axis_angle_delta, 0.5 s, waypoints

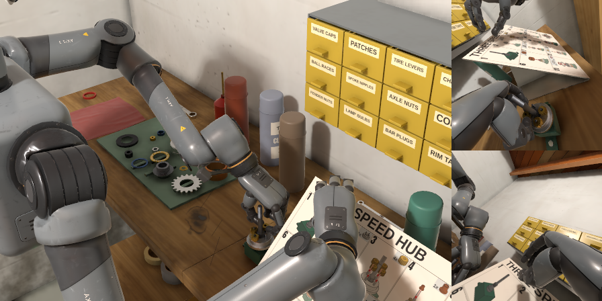R 472 -359 1131, 62 55 -56, 40 39 83, 12, tips 17 32 124, 25 61 124, 6 61 124, -14 61 121. L 468 -195 967, 1 -1 -100, -35 94 -1, 2, tips 17 -32 108, 25 -57 109, 6 -44 67, -13 -41 60. Base. Camera -139 -918 1780, 48 68 -54, 80 -60 -5

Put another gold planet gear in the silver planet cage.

right position: 0.0 0.0 0.0; thumb: 0.0 0.0 0.0; index: 0.0 0.0 0.0; middle: 0.0 -0.1 0.0; ring: 0.0 0.0 0.0
left position: 0.0 0.0 -0.7; gripper: 0.1; thumb: 0.1 -0.3 -0.2; index: 0.0 0.3 -0.2; middle: 0.0 0.0 0.0; ring: 0.0 0.0 0.0
